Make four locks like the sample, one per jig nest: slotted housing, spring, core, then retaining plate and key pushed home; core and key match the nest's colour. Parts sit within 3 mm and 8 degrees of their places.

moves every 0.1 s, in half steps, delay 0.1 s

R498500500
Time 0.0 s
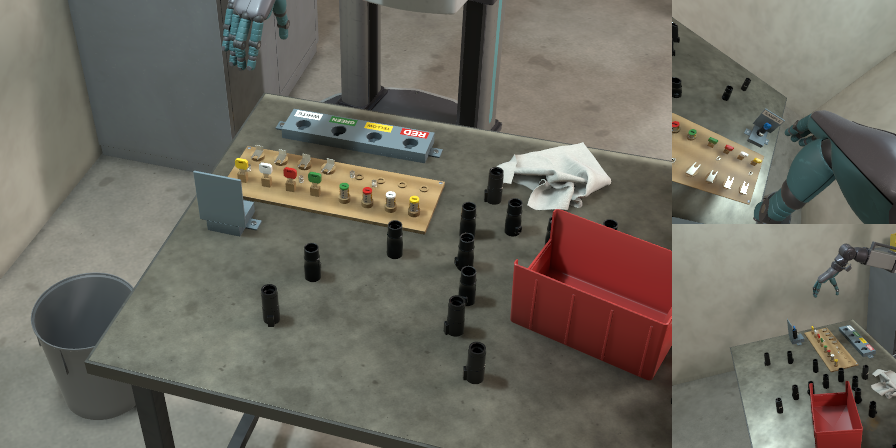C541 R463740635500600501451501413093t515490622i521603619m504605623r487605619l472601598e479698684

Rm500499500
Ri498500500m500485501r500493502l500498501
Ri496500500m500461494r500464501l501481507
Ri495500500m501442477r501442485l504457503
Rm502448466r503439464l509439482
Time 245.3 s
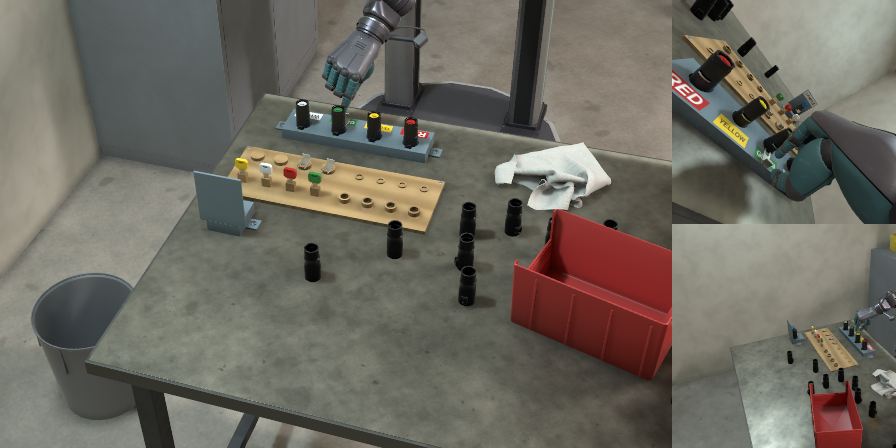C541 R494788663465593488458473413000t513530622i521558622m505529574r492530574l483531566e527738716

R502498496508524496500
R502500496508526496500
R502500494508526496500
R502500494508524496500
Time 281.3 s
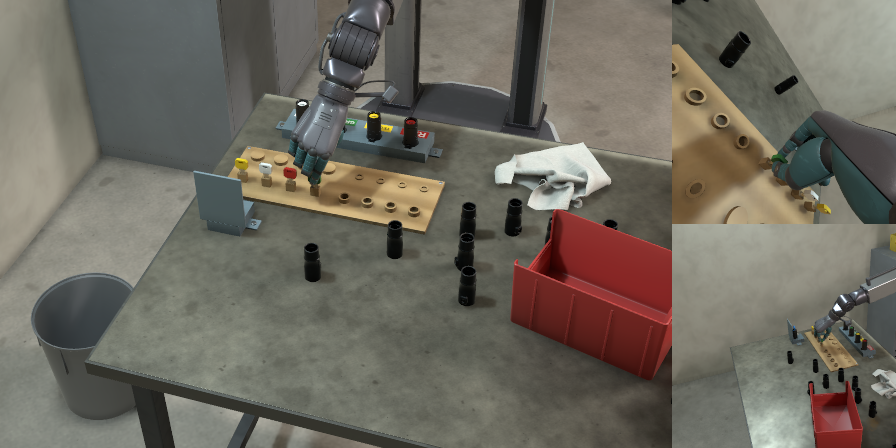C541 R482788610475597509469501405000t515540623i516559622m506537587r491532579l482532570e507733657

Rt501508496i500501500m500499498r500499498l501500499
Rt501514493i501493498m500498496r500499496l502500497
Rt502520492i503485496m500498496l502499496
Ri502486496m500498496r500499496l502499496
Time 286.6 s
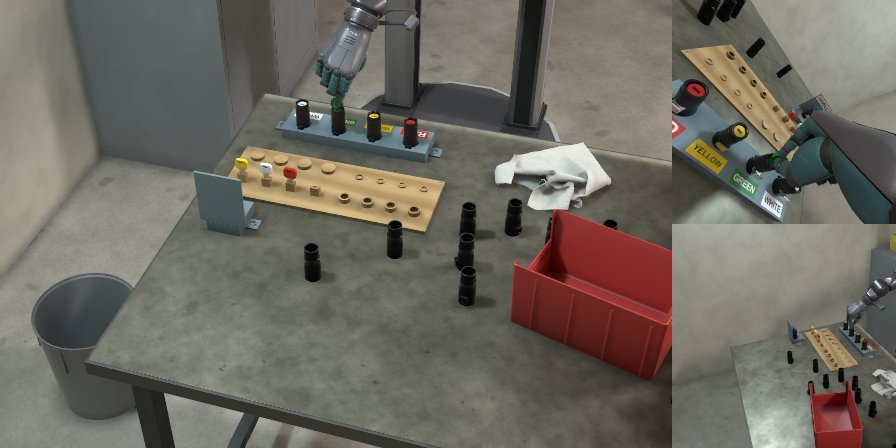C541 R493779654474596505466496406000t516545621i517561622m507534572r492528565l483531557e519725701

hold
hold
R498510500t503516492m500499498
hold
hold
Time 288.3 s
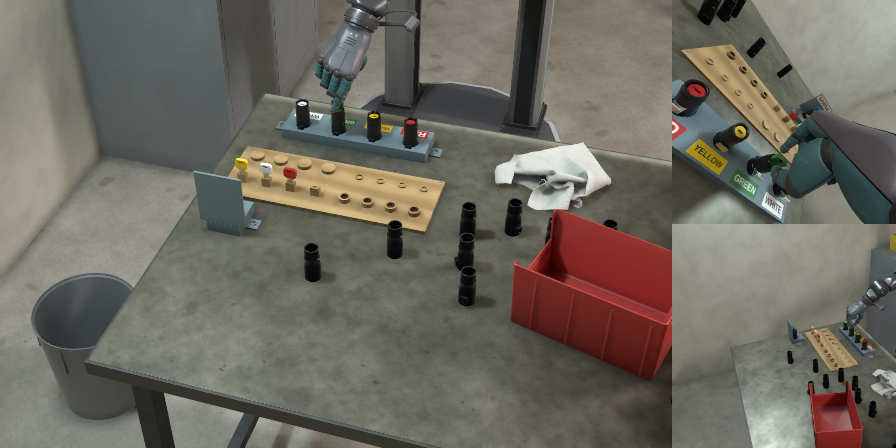C541 R493779654474596505466496406008t515531622i515573623m507534579r492529572l482531562e519724701

R496460496t500501500i500494500
R485456485i500495500
R470466469i500494499
R455486450502498500500t500502500
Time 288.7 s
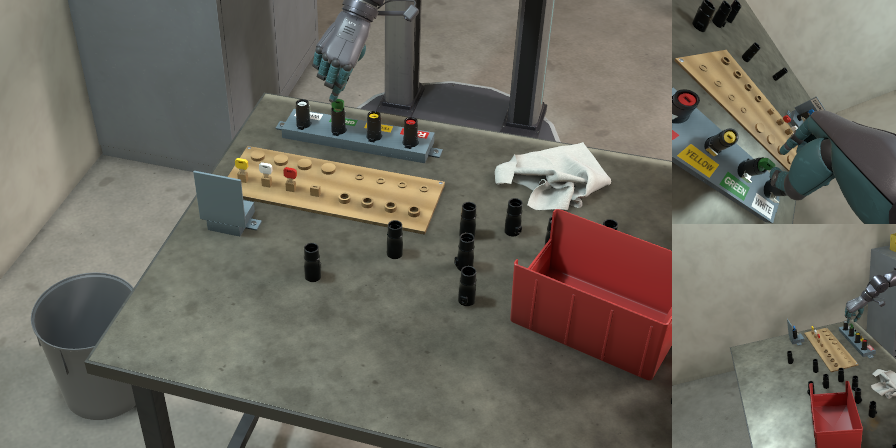C541 R491771652474596505466496406006t515531622i515568623m506536587r491532578l482532570e516718698

R443504437t501508498i501491499m501499498r500499497l501500499
R436518429502498500500t500501500i500500501m501500500r500500499l500501501
R436526429502498500500t500498500
R436528431502498500500t500499500i500501500m500500501
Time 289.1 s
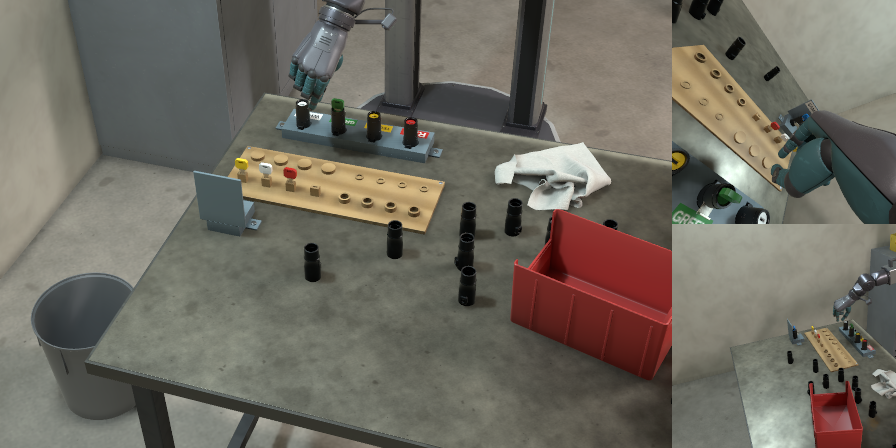C541 R479772638475596507468498405000t516535621i516563622m507536586r491532578l482532570e504720683

R436528431t500498501i500501500
R438528431500498500500i500499500
R443528435502498500500
R453528450t500499500
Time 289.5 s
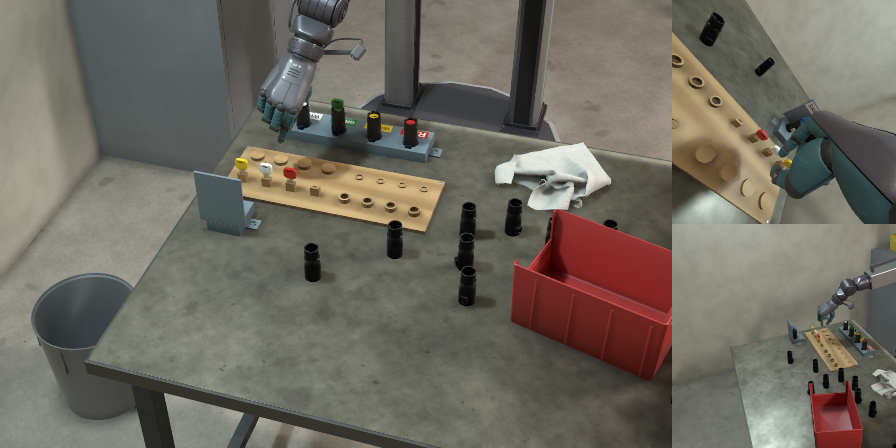C541 R466778623475597508469500405003t515532622i516564622m507536587r491532578l481533570e492725667

R468526466
R485516483
hold
hold
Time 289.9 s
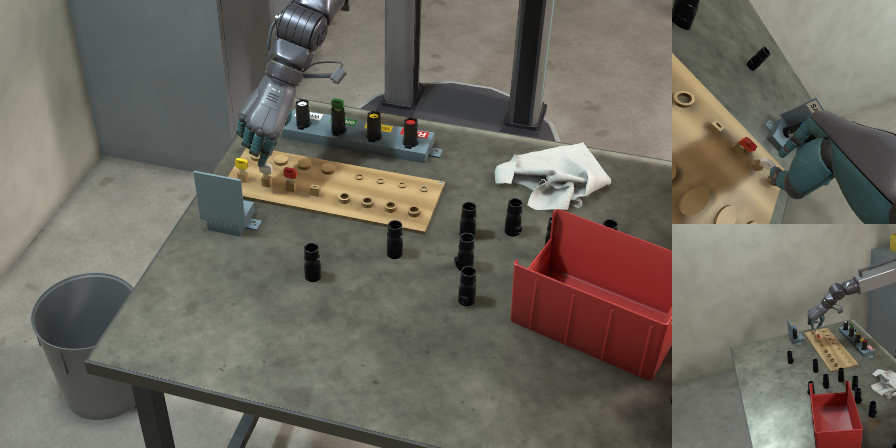C541 R460783617475596509469501405003t515532622i516563622m507536587r491532578l481533570e488728662

hold
R498512500t500502500i500498500
R498522502t500505500i501495499
R500526502t500505500
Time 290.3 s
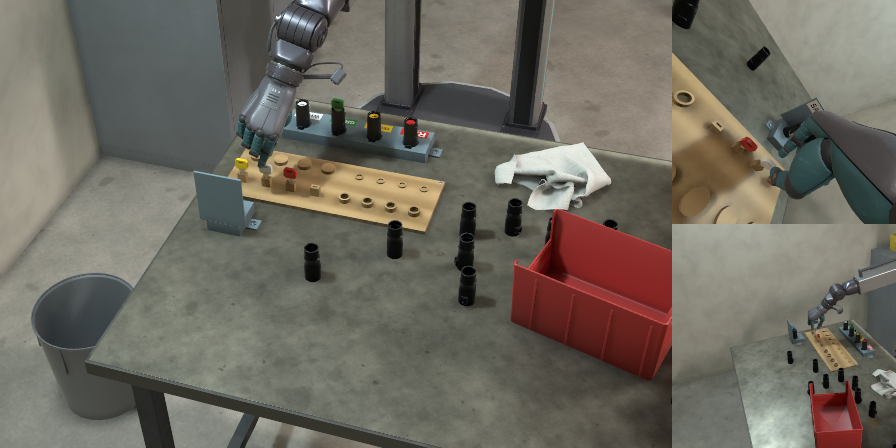C541 R460784617475596509469501405002t515532622i516562622m507536587r491532578l481533570e488730662

R500524502t500505500i501496499
R500514500t500505500i500499500
Rt500504500i499505501
Rt500505500
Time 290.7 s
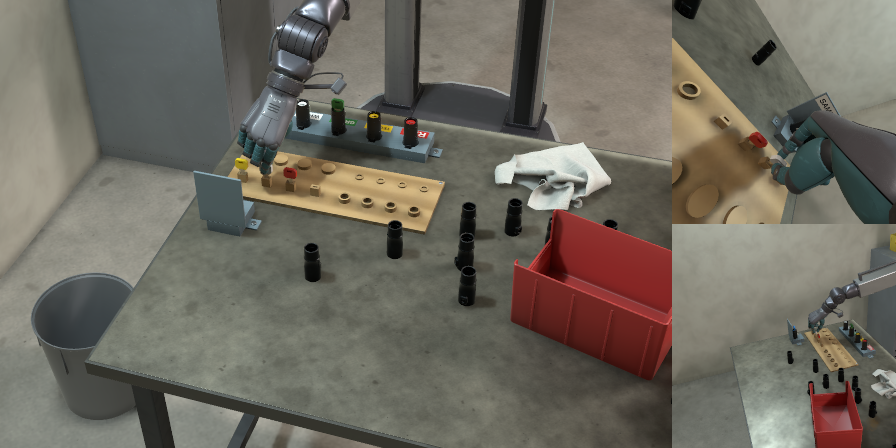C541 R460788617475596509469500405000t515538622i517558621m507536587r491532578l481533570e488733663

Rt500505500i500501500
Rt500505499i501496499
Ri500496499
Ri499503501
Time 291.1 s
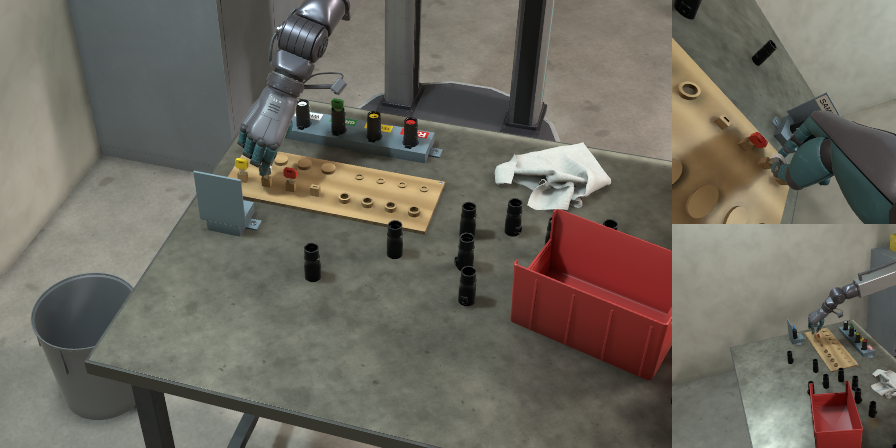C541 R461788617475596509469500405000t516540623i516559622m506537587r491532578l481533570e488733663

Rt500505498i499506501l501500500
Rt500512495i500498499m500499497r500499497l501499498
Rt501520492i502487497m500498496r500499496l502499496
Rt501520491i502484496m500498496r500499496
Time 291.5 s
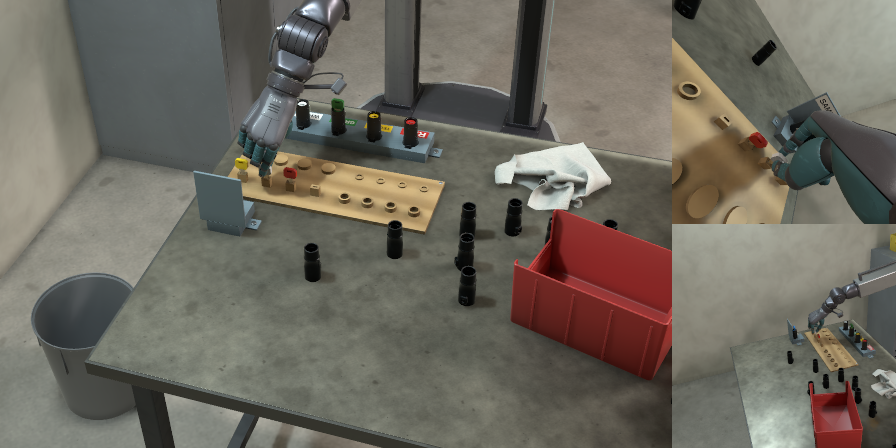C541 R461788617475596509469500405000t516542622i516561622m506537586r491531577l482532569e488733663

Rm500498496r500499496l502500496
Rt501521491i502485495m500498496r500499496l502500496
Ri502486496m500498496r500499496
R498486500m500498496r500499496l501499496
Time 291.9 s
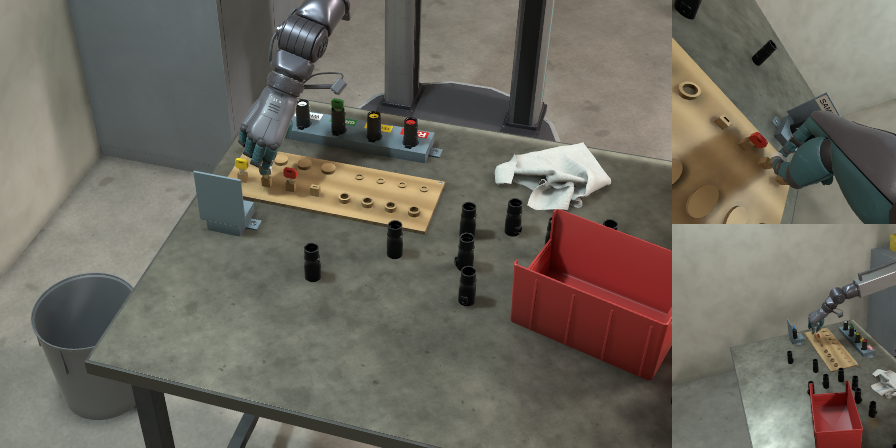C541 R461788617475596509469500405000t516544622i516559622m506537585r491530573l483531564e488733663

R498470500r500499496l500499496
R500452500
R500440502m501498496r500499496l500500497
R509450524r500500496
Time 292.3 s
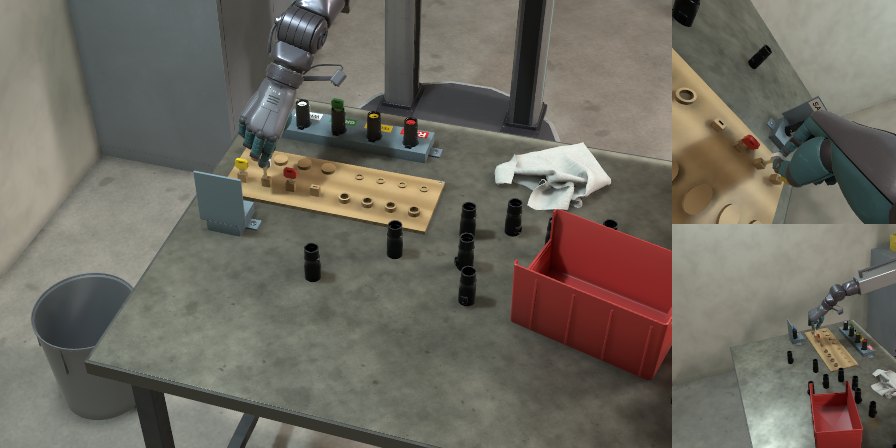C541 R461780617475596509469500405000t516544622i516559622m506537584r492529569l483530559e488725663

R519470553
R528480579500502500500m500498496r500500496
R533478594500504500500
R537476600500504500500
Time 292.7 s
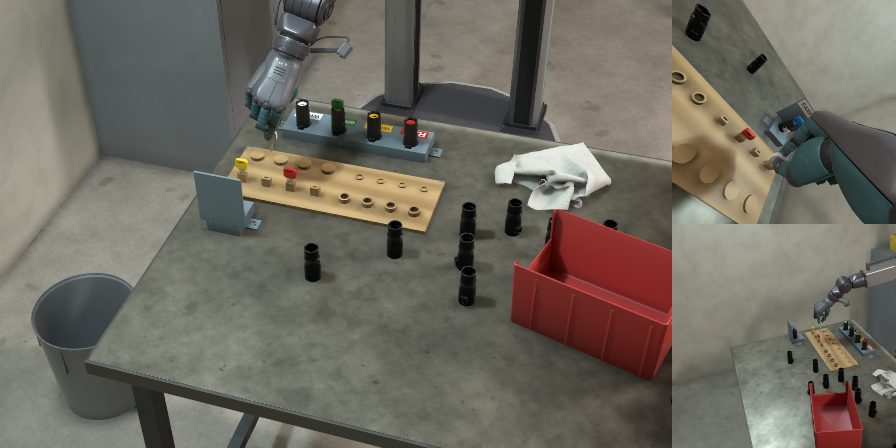C541 R465774630475596508468500405000t516544622i516559622m506537582r492529566l483531557e494720678

R537476600502504498500
R535482600502506498500m501499496l501500500
R533490594
R523508567502502500500
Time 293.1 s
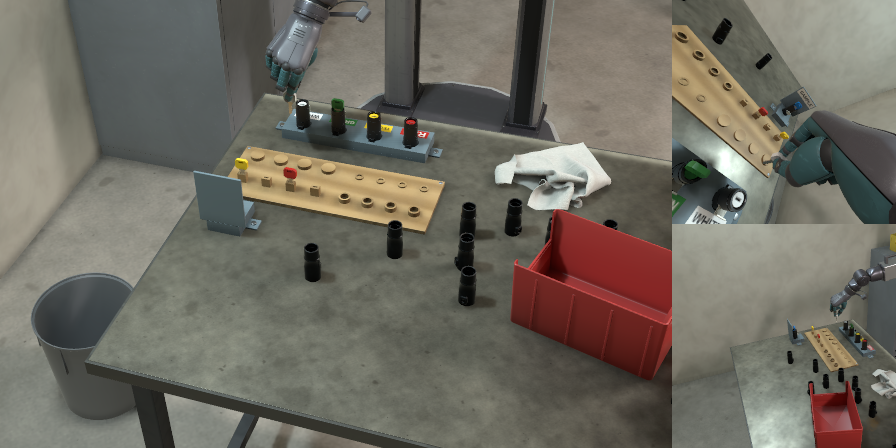C541 R473769652476597509465500406000t516544622i516559622m506537581r492529565l483531556e503716699

R512526533
R505526510t501521490m500499496r500500498
hold
hold
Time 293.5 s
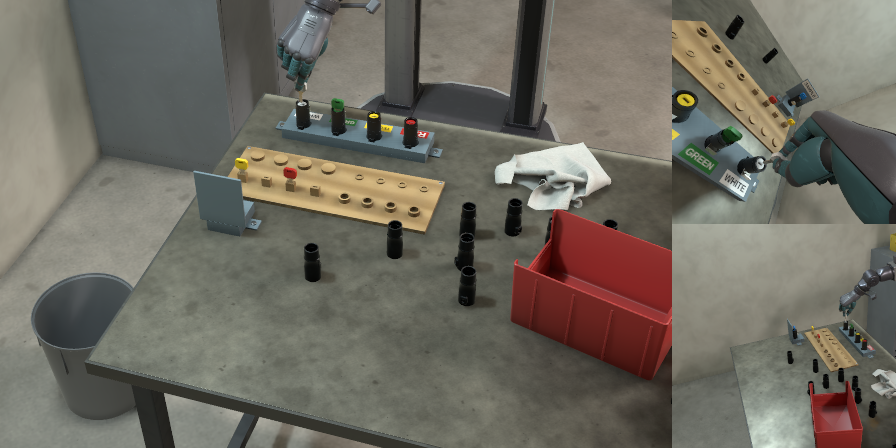C541 R476773659475596509464500407000t516544622i516560622m506537580r492528565l483531556e505719703

Rm500499496
R498500500
R498502500
R500504502500498500500t502521490m500499497
R500504500
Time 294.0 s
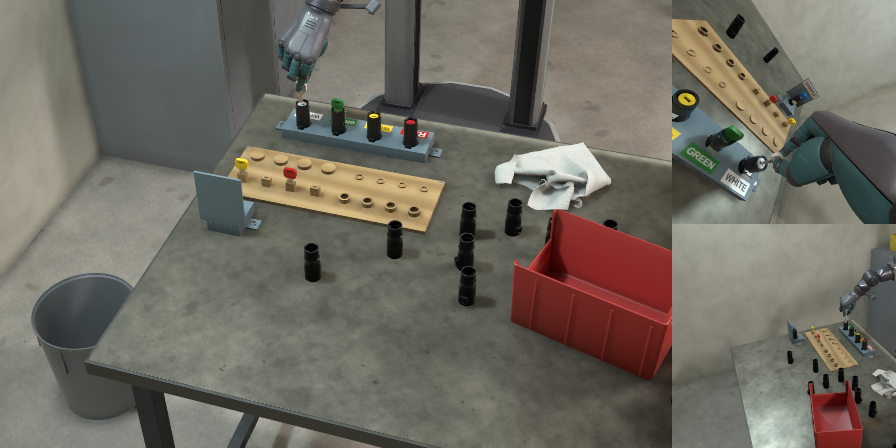C541 R476773659476596510465500406000t516544622i516560622m506536577r492528564l483531556e505719703

R500506500500498500500
R500510500m501499497
R498512500
R498512498
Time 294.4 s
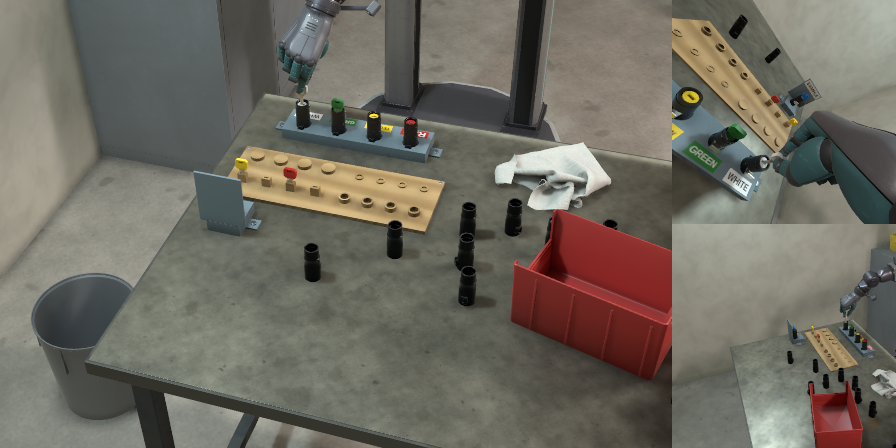C541 R476774659475596509466500406000t516544622i516560622m507536574r492528564l483531556e505720704

R498510498
R500512498m500498498
R500514500
R498514500
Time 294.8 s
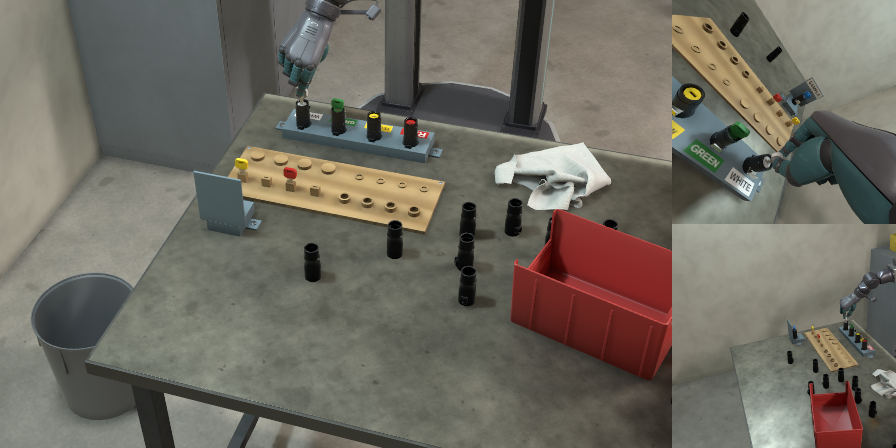C541 R476777659475596509466500406000t516544622i516560622m507535574r492528564l483531556e505722704

R498514500
R498500498
hold
Rm500499497
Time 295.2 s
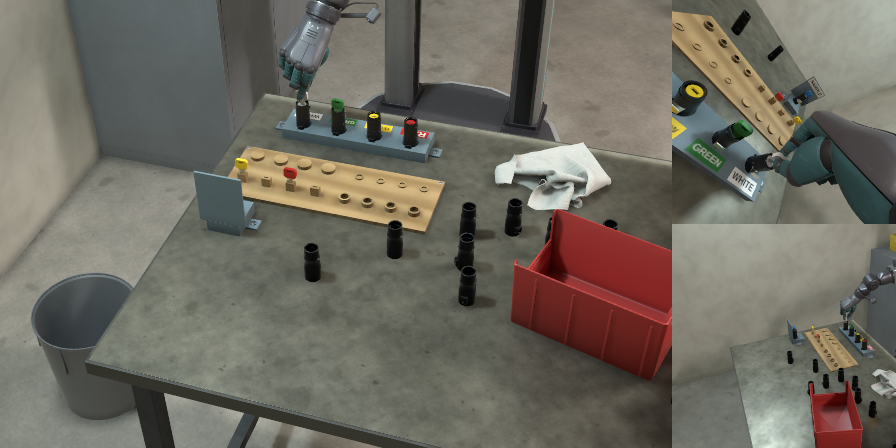C541 R476777659475596509466500406000t516544622i516560622m507534574r492528564l483531556e504722703

hold
R500500500
hold
hold
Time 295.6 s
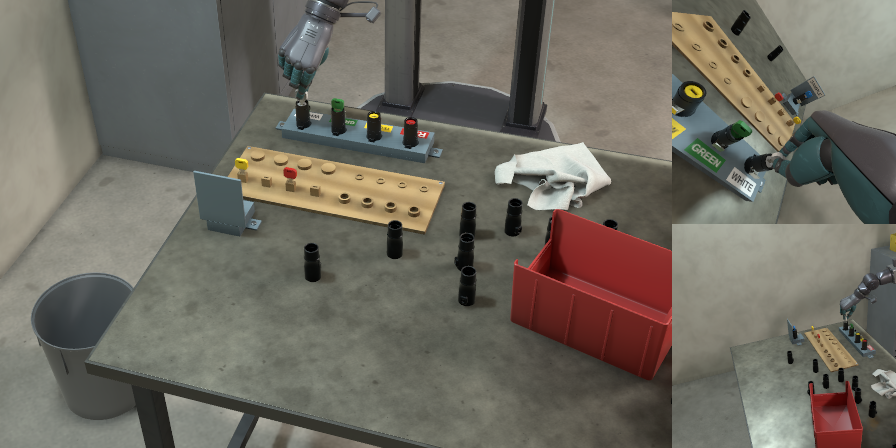C541 R476777659475596509466500406000t516544622i516560622m506534573r492528564l483531556e504722704

hold
R498504500
R498508500
R500512498
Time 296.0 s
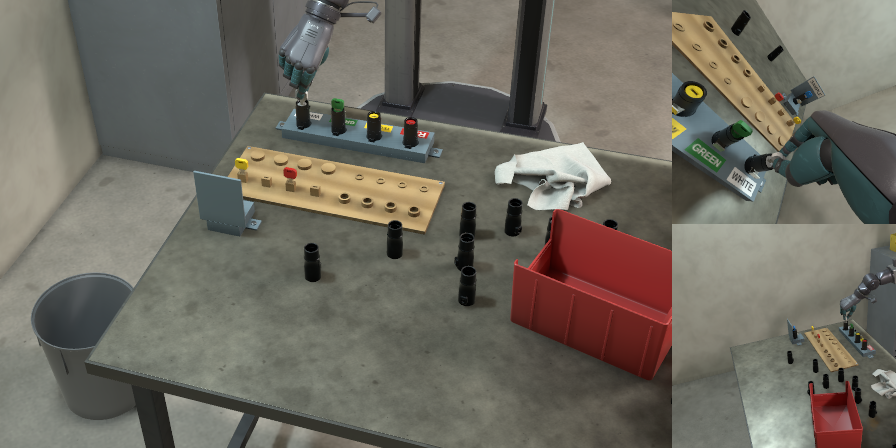C541 R476777659475596509466500406000t516545622i516560622m506534573r492528564l483531556e504723704

R500514498
R498516500
R498518500
R498514498
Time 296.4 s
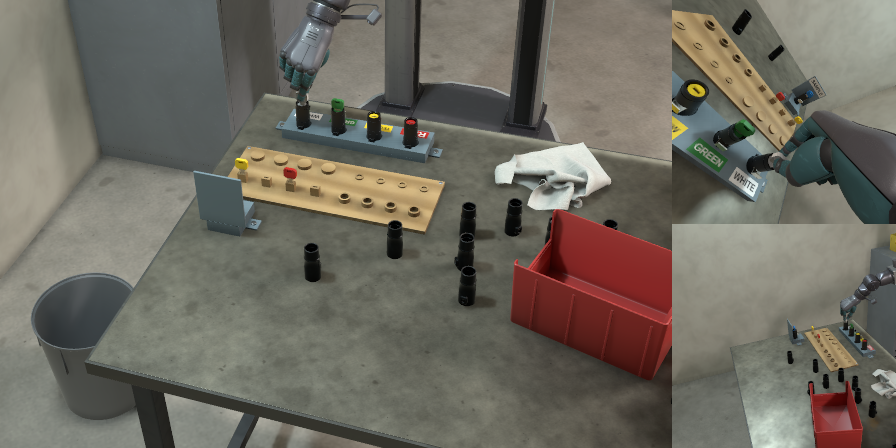C541 R476779659475596509466500406000t516545622i516560622m506534572r492528564l483531556e505724704

hold
hold
Rt504521490i502486496m501499498
R498508500t502514494i501491498r500500499
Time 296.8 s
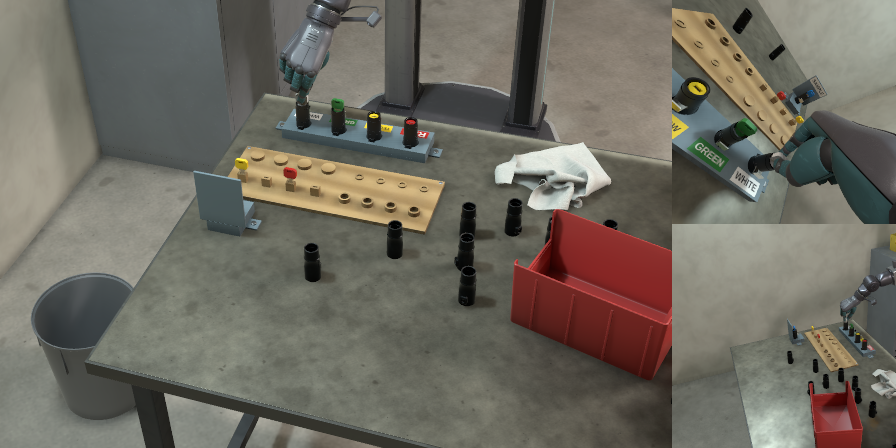C541 R476779659475596509466500406000t516545622i516560622m507534572r492528564l483531556e505724703

R498504500t500503499i500498500m500500499
R500500498t500499500i500501500m499500500r499500500
R500500498r499500500
Rt500499500r500500499
Rt500499500i500501500r500500499
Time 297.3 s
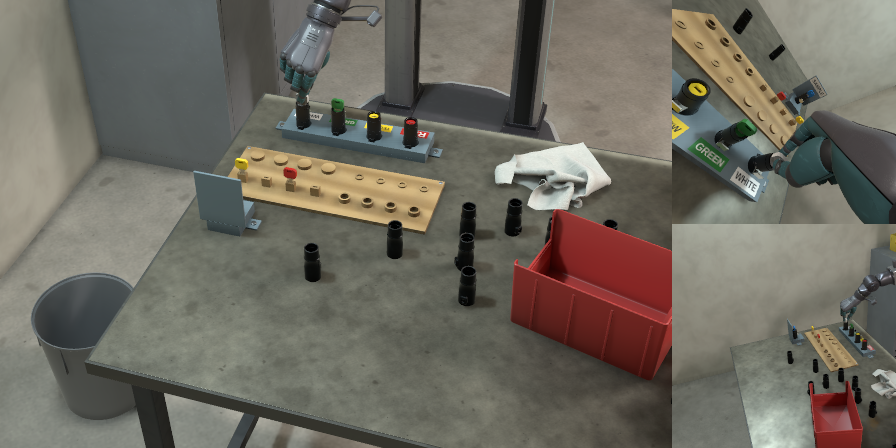C541 R476779659475596509466500406000t515543623i516562622m506534573r492528565l483531556e505724704

Rt500497500i499503501
Rt500489499i499507501m501500505r500500503l500499504
Rt500486499i499509501m501501506r500501506l499500508
Ri500505500m500500508l499500507
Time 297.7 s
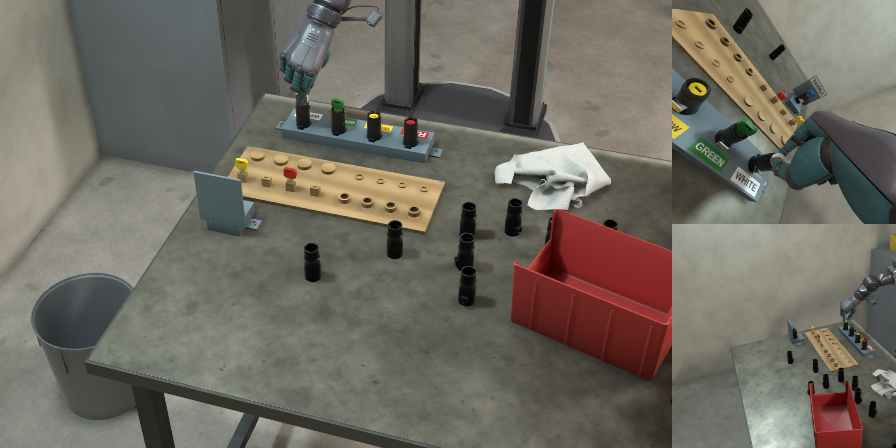C541 R476779659475596509466500406000t515537622i515566623m506534575r492528567l483530558e505724704

Ri500501500m500501506l499502509
R498494500t500502500i501495499m500502508r499502508l500502509
R498474500i500497500m500502506r499502507l500502507
R494456492i500497500
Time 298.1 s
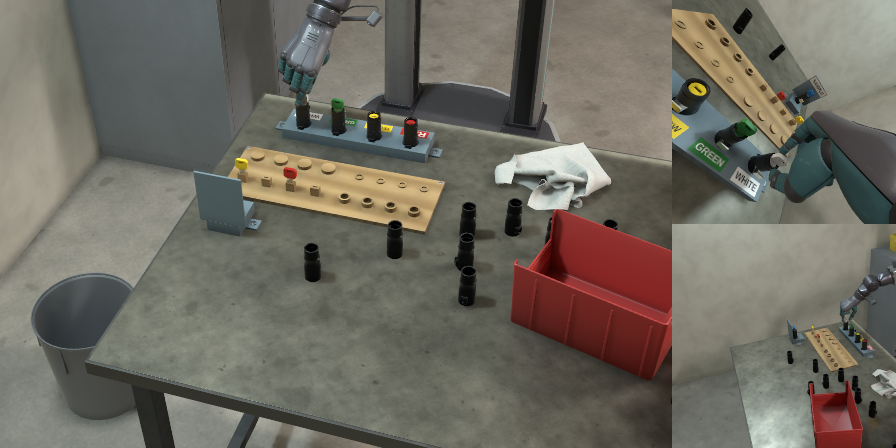C541 R476778659475596509466500406007t515529622i516567623m507536584r492530575l482531568e505722704

R481456473
R465468452500498500500i500501500
R450494430t500506498i500495499m500499499r500500498l501500499
R440516417500498500500t499500500i500498500m500500501r500500499l501500500
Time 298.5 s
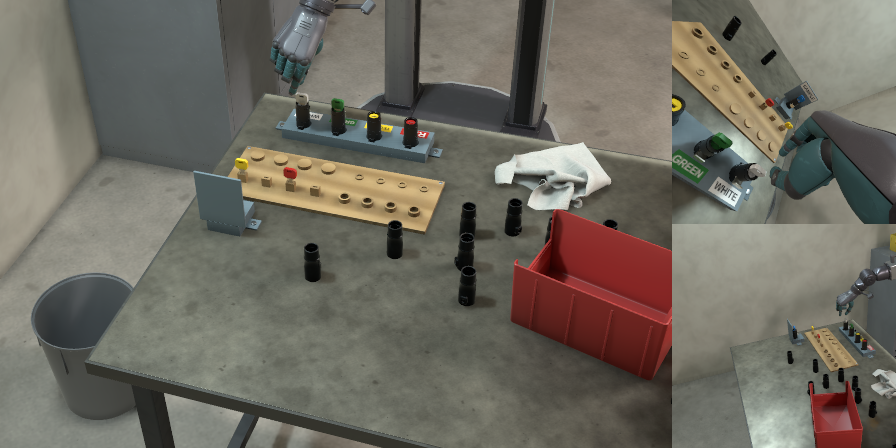C541 R471770652475596509467500406004t515532622i515566623m506536587r491531578l481532571e498717694

R435530411t500502499i501495499m500500499
R437534411498498500500t500506498i501492498m500499497r500499497l501500498
R437534413498496500500t501513496i502486497m500498496r500499496l502499496
R442534419t502513495i502487496m500498496r500499496
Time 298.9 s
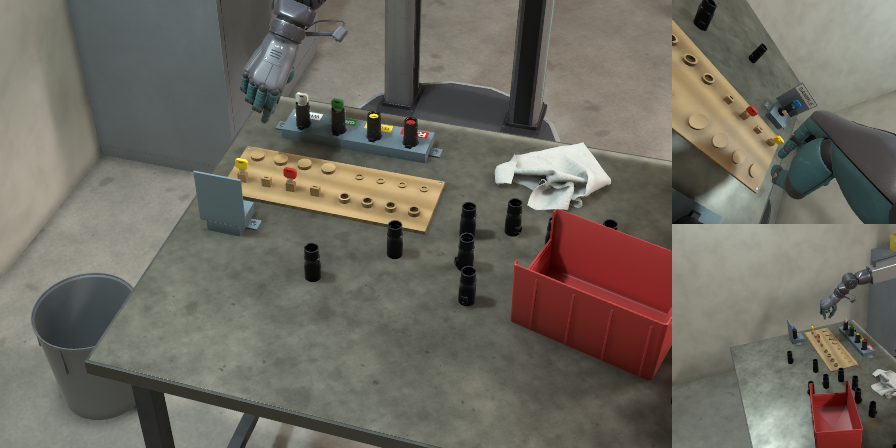C541 R458776633476597509468501405000t515537620i516558621m506536585r491531576l482532569e485723675

R455534436t501508497i501492498m500498496r500499496l502500496
R470530455t499492503i498509502m500501503r500501503l500501502
R485518479t499490503i498511502m500501503r500501503l500501505
hold
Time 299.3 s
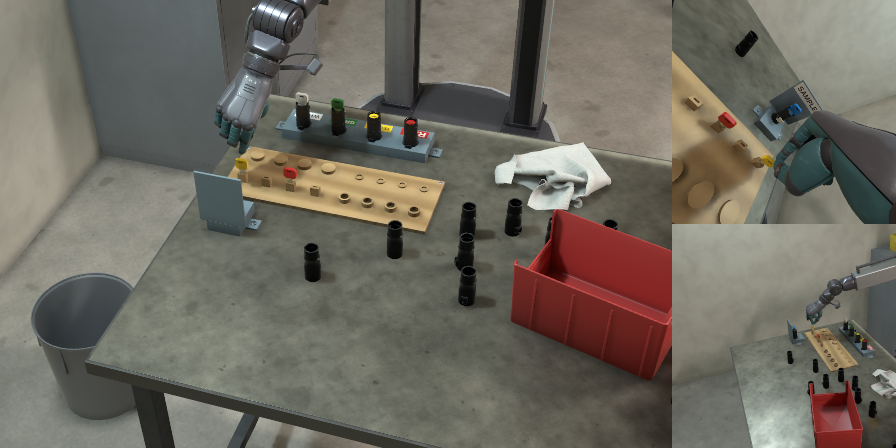C541 R450782620476597509469501405000t516539620i517556621m506535583r491531575l482532566e478728665

Rm500501502r500500502
Rt500498501
R498504500t500504501i500497500l500501501
R500514500t500506500i501495499r500500499
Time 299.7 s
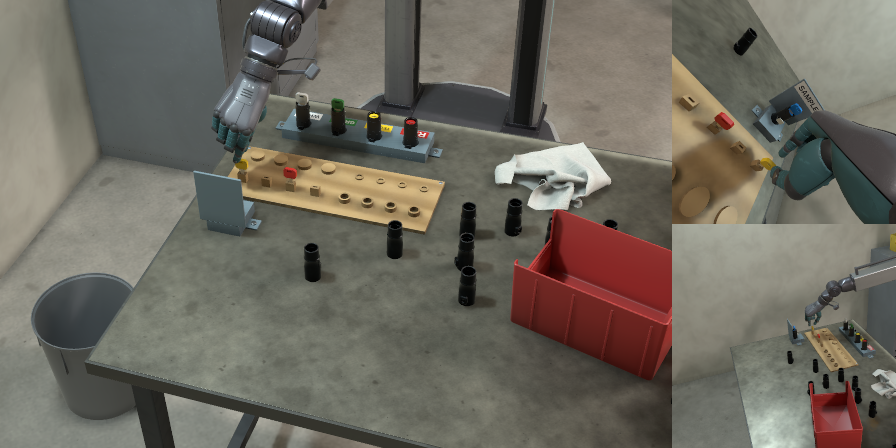C541 R449783620476597508469500405003t515532622i516564622m506536586r491531579l482532570e478729665

R500522502t500506500
R500524502t500505500i501496499
R500520502t500504500i500499500
R500512500500498500500t500504500i499505501
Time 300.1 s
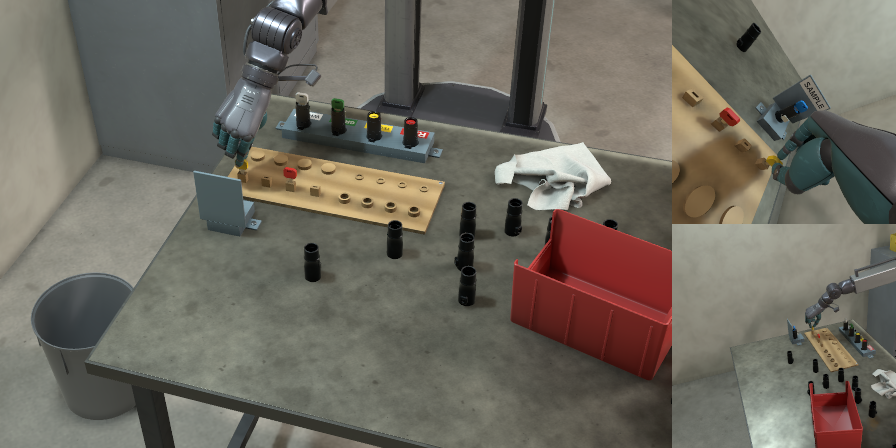C541 R450787621475597508469500405000t515538622i517558621m506536586r491531578l482532570e478733666

Rt500505500
Ri500501500
Rt500505499i501496499
Ri501496500
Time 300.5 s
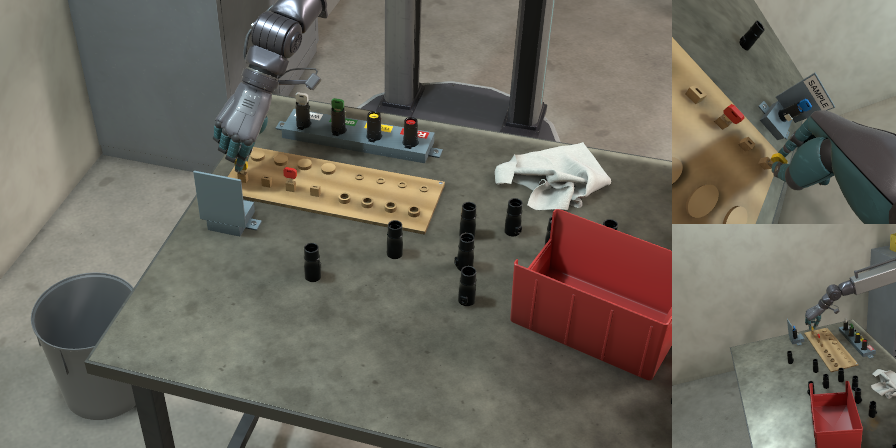C541 R450788621475597508470500405000t515540623i516561622m506537587r491531578l482532570e478733666

Ri500503501
Rt500504498i499507501
Rt501513495i500496499m500498498r500499497l501500499
Rt501519492i501486496m500498496r500499496l501499496
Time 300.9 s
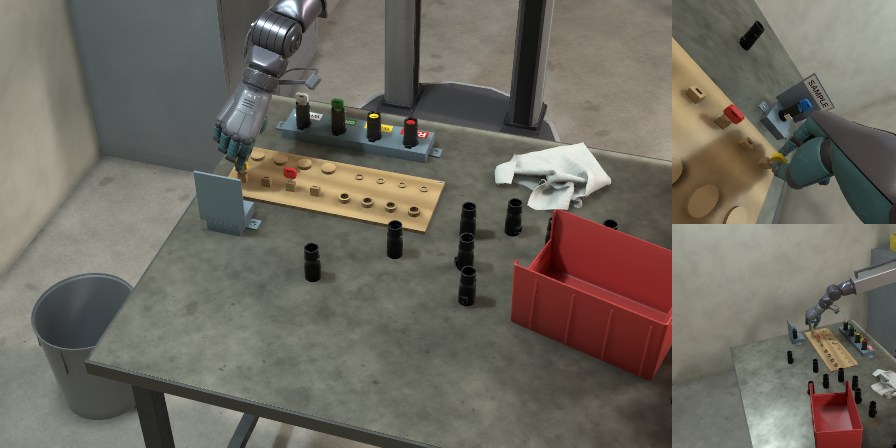C541 R450788621475597508470500405000t516541623i516564623m506537587r491531578l482532570e478733666

Rt502523491i503482495m500498496r500499496l502499496
Ri502486496m500498496r500499496l502499496
Rm500498496r500499496l501499496
Rr500499496l501499496
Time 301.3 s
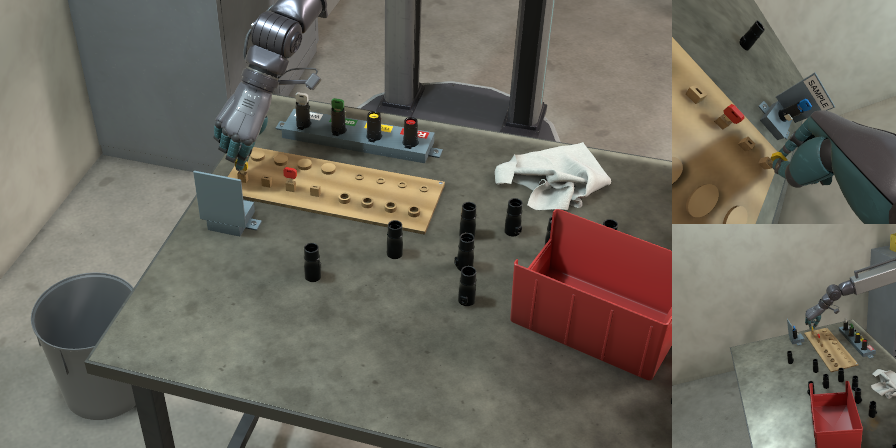C541 R450788621475597508470500405000t516544622i516560622m506537585r492530574l483531565e478733666

R498498500m501498496r500499496l501499496
R498484500m501498496r500499496l501500496
R500466498r500499496
R500448498t501519491m500498496r500499496l500500498
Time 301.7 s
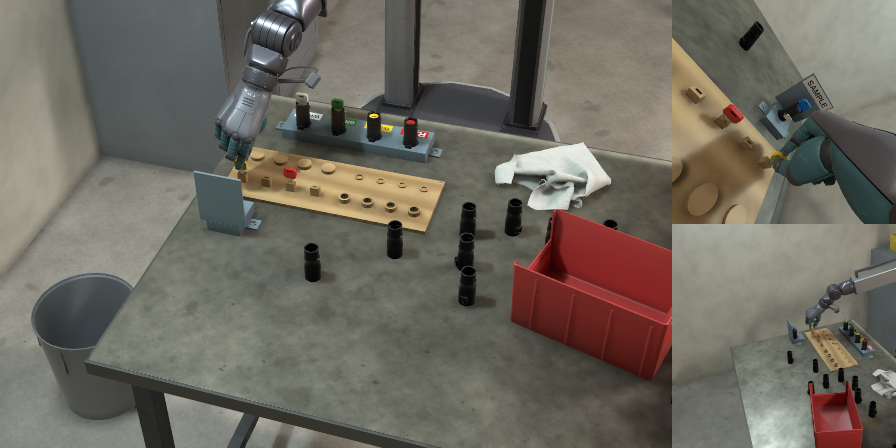C541 R450786621475597508470500405000t517545622i516560622m506537584r492529570l484530560e478730666

R504440502r500499496l500500498
R527458513
R555478525502502500500
R578488534t500519491i502485496m501498496r500500497l500501500
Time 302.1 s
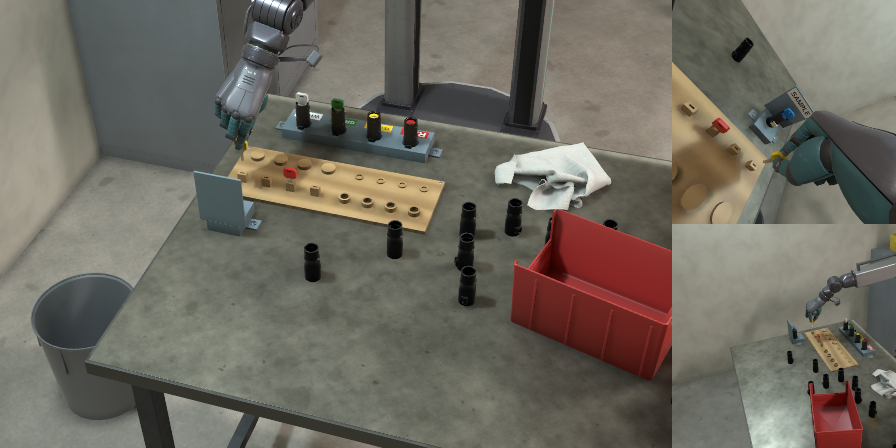C541 R454776623475597508469500405000t517545622i516561622m506537583r492528566l483530557e484722669

R590486541500502500500
R594484543500502500500
R594484543500504500500
R596484543m500499496r500501498
